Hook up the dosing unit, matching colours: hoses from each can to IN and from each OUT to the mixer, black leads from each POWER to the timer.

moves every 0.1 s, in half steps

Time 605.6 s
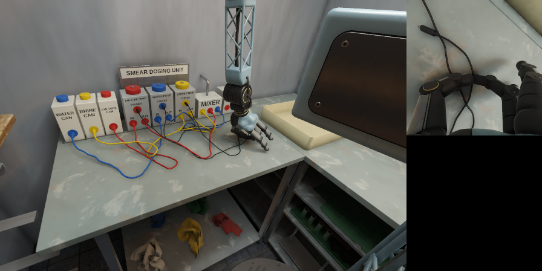C535 R568632434538589525581481445000t500488658i530599674m500507661r470599674e531455412

R500508500i500503498r500503498
Ri500502499r500502499
Ri500502499
hold
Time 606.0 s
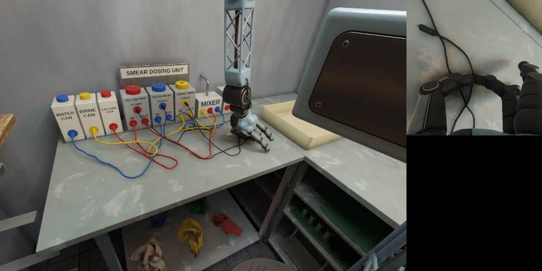C535 R568633434538589526581481445000t500488658i530602673m500507661r470602673e531456412

hold
R509490505500498500500
R521478508500494500500
R528472510500492500500
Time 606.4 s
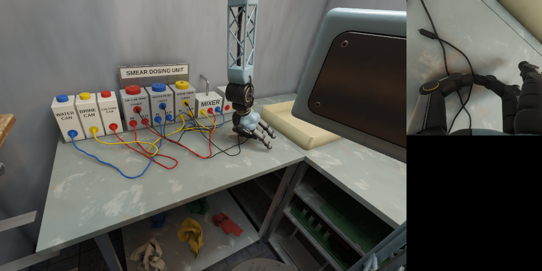C535 R571630436538589527583481447000t500488658i530602673m500507661r470602673e533454413

R532472511502492501500
R536474511502490499500
R541476510502486499500m500494496
R544480505502484499500
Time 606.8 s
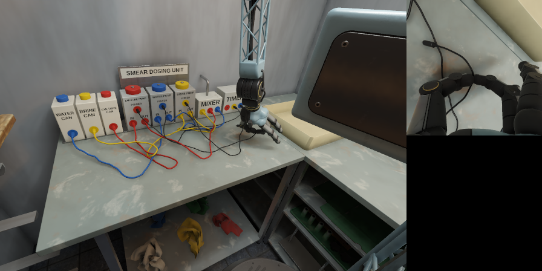C535 R579624438536588531587481455000t500488658i530602673m500507661r470602673e542448415

R546482501504482499500t500504498i500498501m500493496r500498501
R544488492504482499500t500505497i500496502m500492495r500496502
R542494485502482499500i500494503m500491495r500494503
R536502475502482499500t500506497m500490494
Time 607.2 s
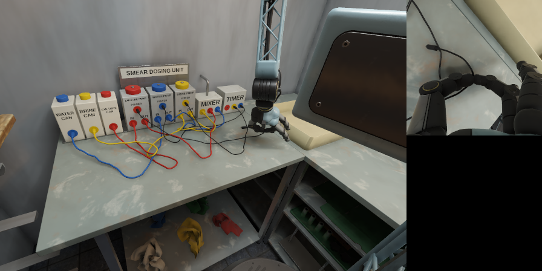C535 R588622436532587538592481467000t500488658i530598675m500507661r470598675e555447419

R530512469502484499500t500506496i500496502m500489493r500496502
R522520467502488501500
R518526468500490500500t500506497m500491494
R513528468500492500500t500504498m500494496
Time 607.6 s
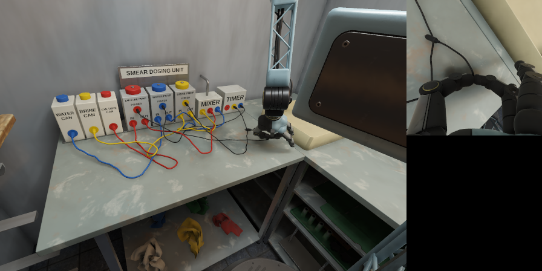C535 R593627429529587541595480475000t500488658i530595676m500506661r470595676e563452423

R508526471500494500500t500503498
R503524474500496500500i500503498r500503498
R500520477500496500500i500504498r500504498
R498516479500496500500i500505497r500505497
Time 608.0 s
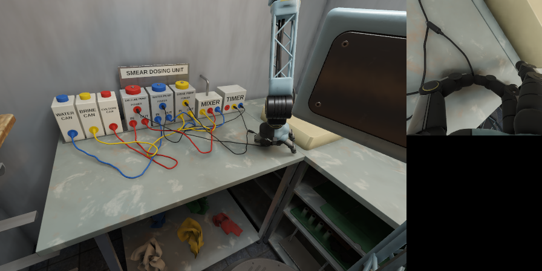C535 R593631424527587542596480478000t500487658i530597675m500506661r470597675e564459424

R498512485t500504498i500503499r500503499
R498508491i500502499r500502499
R499506496i500502499r500502499
hold
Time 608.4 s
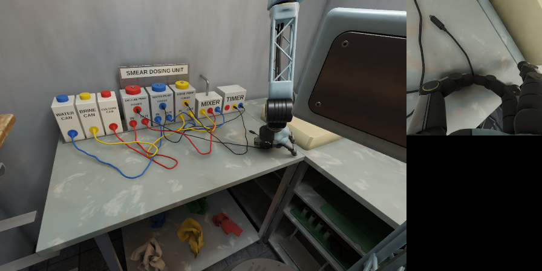C535 R593633422527587542596480479000t500487658i530601673m500506661r470601673e564462424

hold
hold
R500498487500502500500i500501500r500501500e494504498
R501498475500506500500e492502500
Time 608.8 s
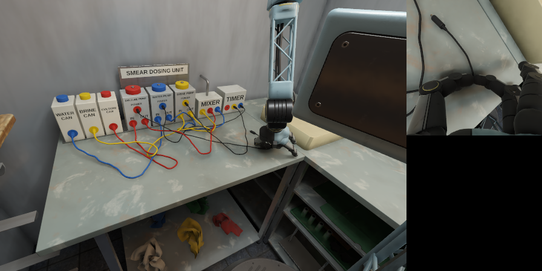C535 R593633421527587542596480479000t500487658i530602673m500506661r470602673e564463424

R499498468500510500500e490504499
R496498465500514500500
R490502464500516500500i500497501m500493496r500497501
R485504466500516500500t500505497i500496502m500492495r500496502
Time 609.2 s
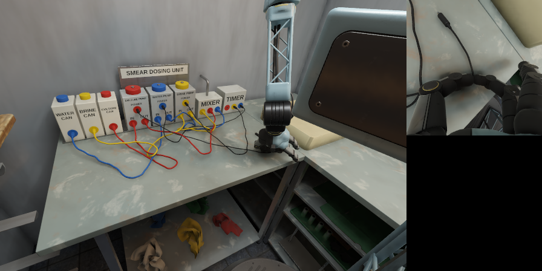C535 R591633412531587539593481468000t500487658i530601673m500506661r470601673e561464424

R485504473500516500500i500495502m500491495r500495502
R485504479499514502500t500506497i500496502m500490494r500495502
R491504487t500507496i500496502m500489493
R495502494500504500500
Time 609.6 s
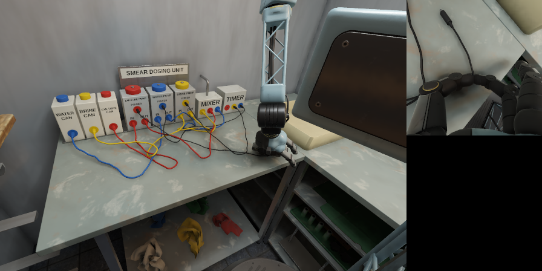C535 R589634408534587536590481460000t500488658i530596676m500506661r470596675e560465424

Rt500506497i500498501m500491494
Rt500504498m500494496r500499501
Ri500502499r500502500
Ri500504498r500504498
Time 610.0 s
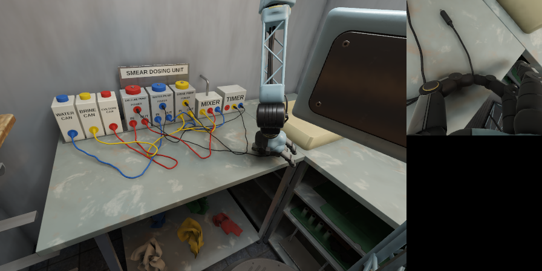C535 R589634408534587536590481460000t500488658i530596676m500506661r470597676e559465424

Ri500505497r500505498
Ri500505498r500504498
Rt500503498i500505498m500495497r500504498
Rt500499499i500511494m500501498r500510494
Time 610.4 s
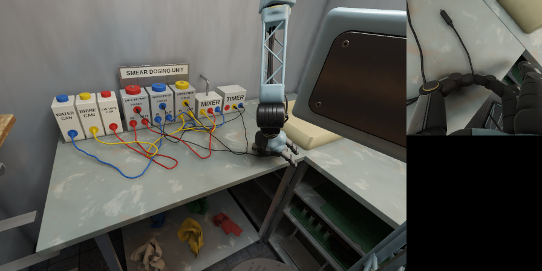C535 R589634408534587536590481460000t500488658i530603673m500506661r470602673e559465424

Rt500493500i500516489m500509499r500516490
Rt500491500i500516489m500513499r500521485
Rt500491500i500515488
Rt500495500i500510492
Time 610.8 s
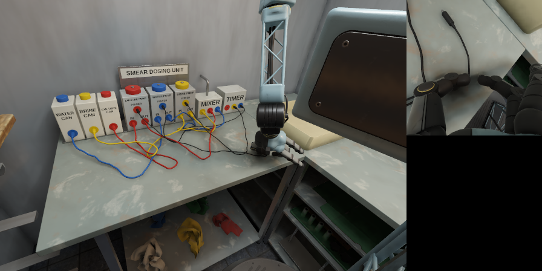C535 R589634408534587536590481460015t500479658i530621660m500518660r470622659e559465424

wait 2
Rr500501499
hold
R500498500
R500494500
R500488500
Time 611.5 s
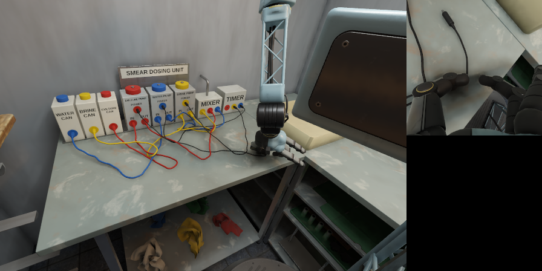C535 R589634408534587536590481460018t500478658i530625656m500519660r470625657e559465424

R500478500502498501500
R500472506504494501500
R499468516506486500500
R498472529510476501500
